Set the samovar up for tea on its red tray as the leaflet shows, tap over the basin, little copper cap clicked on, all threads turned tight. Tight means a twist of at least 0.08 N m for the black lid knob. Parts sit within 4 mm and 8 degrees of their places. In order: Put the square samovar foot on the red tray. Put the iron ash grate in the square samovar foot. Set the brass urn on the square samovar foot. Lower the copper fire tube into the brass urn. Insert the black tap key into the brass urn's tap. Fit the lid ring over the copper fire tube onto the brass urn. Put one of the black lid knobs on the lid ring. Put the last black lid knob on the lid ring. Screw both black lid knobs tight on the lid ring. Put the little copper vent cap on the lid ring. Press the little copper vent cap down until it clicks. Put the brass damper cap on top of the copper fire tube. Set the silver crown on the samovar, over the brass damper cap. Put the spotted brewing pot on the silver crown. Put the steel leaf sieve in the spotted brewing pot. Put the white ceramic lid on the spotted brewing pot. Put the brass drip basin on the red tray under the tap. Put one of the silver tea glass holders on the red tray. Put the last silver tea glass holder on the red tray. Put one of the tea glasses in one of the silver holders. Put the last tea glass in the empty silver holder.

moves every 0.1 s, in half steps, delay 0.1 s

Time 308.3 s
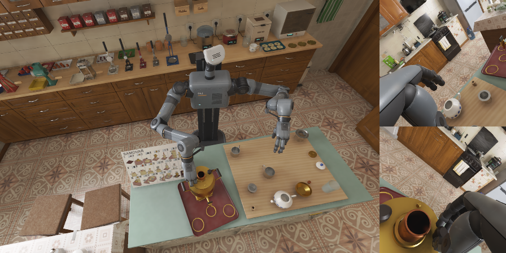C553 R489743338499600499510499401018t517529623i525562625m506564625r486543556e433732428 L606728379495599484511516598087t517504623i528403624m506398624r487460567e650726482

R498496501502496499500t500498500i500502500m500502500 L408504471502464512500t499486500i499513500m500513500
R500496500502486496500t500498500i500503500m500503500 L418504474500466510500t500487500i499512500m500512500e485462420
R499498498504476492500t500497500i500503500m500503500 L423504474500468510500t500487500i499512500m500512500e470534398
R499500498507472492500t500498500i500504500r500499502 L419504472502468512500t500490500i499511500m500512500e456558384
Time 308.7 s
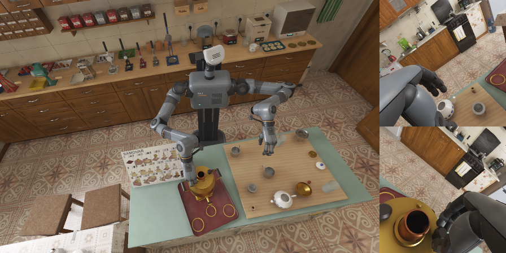C553 R488742339500600500515500401022t517526623i525565625m506566625r486543556e433732428 L588729373493598484484515598053t517487623i527419625m506415624r487460567e649712468

R496500498510458490500t500499500r500499505e494490499 L400506467500462513500t500492500i500505500m500512500e430546367
R495500497513442484500m500501500r500500506 L380506462501454514500t500499500i500505500m500505500
R492496496515436480500i500501500r500499505 L365504459500450516500t500498500m500505500e386502363
R493500498515434480500r500499505 L362508462498450514500m500501500e380462381
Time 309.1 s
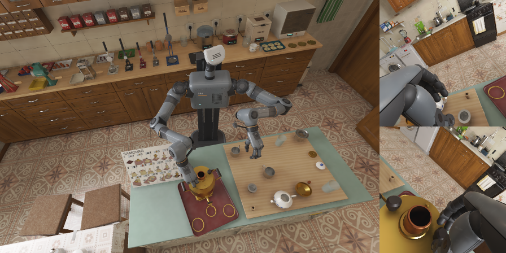C553 R489742338507599508545504411027t517525623i525568625m506568625r487542560e432729428 L567730366488598482455511589032t517477623i526429625m506428624r487460567e633722440

R498498497513434482500 L365508462498450514500t501489498i500505499m500506499r500500498e379436402
R500496497513436482500r500499503 L369508461497450515500t500501500i500501500m500500501r500500499e370428420
R502496499512444483500 L373506463497450515500t501493499i500504499m500504499r500500499
R499498498507456487500 L377506465496452514500t500504501i500498500m500499500r500500501
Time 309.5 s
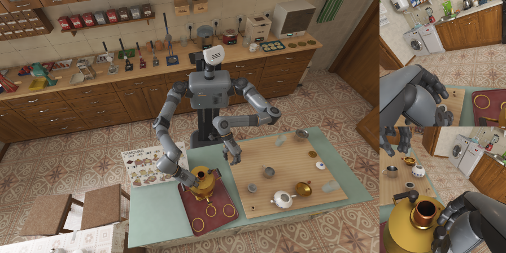C553 R487742338513597522579504439028t517525623i526569625m506569625r487541565e441722421 L540732358487596477428506569023t517472623i525433624m506432624r487460566e606711418

R497502500505474493500 L399506473496462511500
Re522480493 L429502482495472509500i500497501e426396497
L465500492e468402505
L496494498498494504500
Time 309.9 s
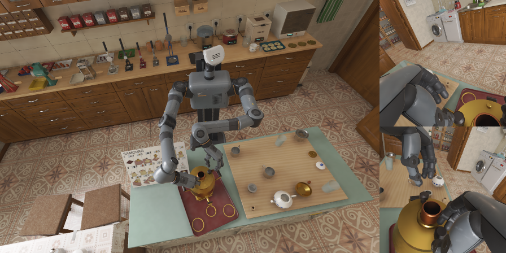C553 R487742338513594532593499463028t517525623i526569625m506569625r487540566e452713416 L515734350488594470408501540026t517475623i525432624m506431624r487460566e580700412

L503502500
R502500499500500500500
hold
hold
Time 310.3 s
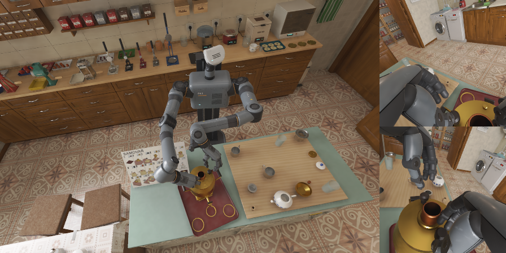C553 R488742338513594531593500463028t517525623i526569625m506569625r487540566e452713416 L515733350487594468407500537027t517475623i526431625m506431624r487460567e579696413

hold
hold
hold
R502500499 L502500499
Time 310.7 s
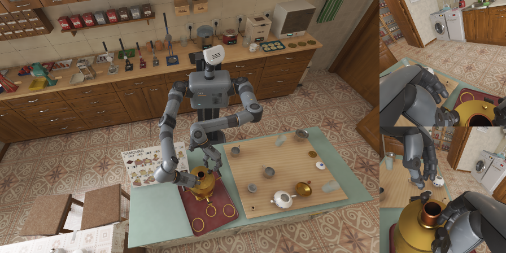C553 R488742339513594531593499463028t517525623i526569625m506569625r487540566e452713416 L514733350487594468407500538027t517475623i526431625m506431624r487460567e579696413

hold
hold
hold
L492516496
